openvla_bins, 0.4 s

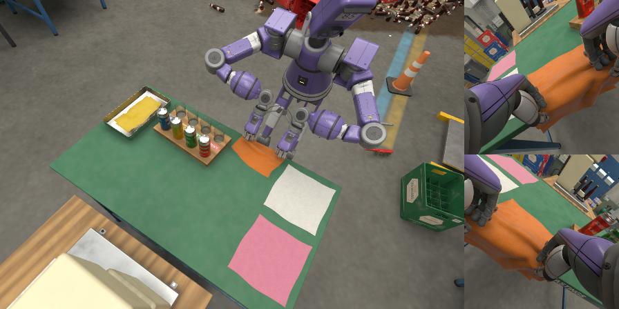R 106 -88 1266, -4 50 87, -54 72 -44, 13, tips 15 33 125, 21 60 125, 4 61 125, -12 61 122. L 239 -13 1229, -4 50 87, 54 -72 44, 12, tips 15 -33 125, 21 -59 125, 4 -61 125, -13 -62 122. Base. Camera 1035, 6 -53 -85

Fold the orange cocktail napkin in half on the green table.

120 138 121 128 128 128 41 128 128 128 128 128 128 128 128 128 128 128 128 123 135 124 128 128 128 40 128 128 128 128 128 128 128 128 128 128 128 128 128 128 128
